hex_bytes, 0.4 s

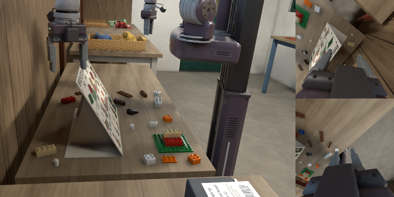R 16 203 1611, 0 100 0, 43 0 90, 37. L -219 214 803, 0 100 -1, -84 0 -55, 80. Base. Camera 525, 2 35 94, 100 -7 0

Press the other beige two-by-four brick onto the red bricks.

7FC8037FF8008008009A28027FC7FD800800800262A5A6F57CB
